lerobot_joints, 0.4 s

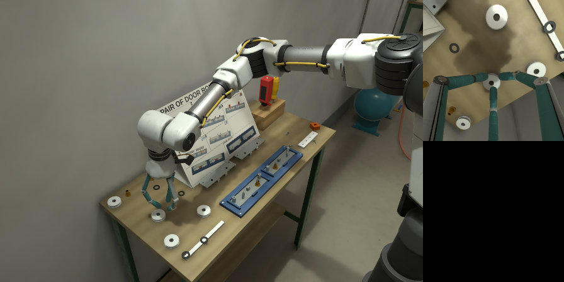R joints 68 60 -87 100 73 -78 -13, 556 -381 64, 2 -4 -100, 57 82 -3, 24, tips 0 -18 199, 16 9 199, -16 9 199. Torso joints 483. Base. Camera 591 305 801, -21 -78 -60, -96 27 -1
{"j1.pos": 68.4, "j2.pos": 60.1, "j3.pos": -86.7, "j4.pos": 100.4, "j5.pos": 73.4, "j6.pos": -77.7, "j7.pos": -13.2, "grip.pos": 14, "thumb_x.pos": 0.0, "thumb_y.pos": -18.5, "thumb_z.pos": 199.2, "index_x.pos": 15.5, "index_y.pos": 8.9, "index_z.pos": 199.4, "middle_x.pos": -16.0, "middle_y.pos": 8.9, "middle_z.pos": 199.5, "t1.pos": 483.2, "forward.pos": 0.0, "left.pos": 0.0, "turn_left.pos": 0.0}

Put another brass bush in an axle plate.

{"j1.pos": 70.0, "j2.pos": 53.0, "j3.pos": -85.4, "j4.pos": 74.7, "j5.pos": 76.3, "j6.pos": -74.8, "j7.pos": -40.0, "grip.pos": 14, "thumb_x.pos": 0.0, "thumb_y.pos": -18.5, "thumb_z.pos": 199.2, "index_x.pos": 15.3, "index_y.pos": 8.7, "index_z.pos": 199.3, "middle_x.pos": -15.9, "middle_y.pos": 8.7, "middle_z.pos": 199.5, "t1.pos": 483.2, "forward.pos": 0.0, "left.pos": 0.0, "turn_left.pos": 0.0}
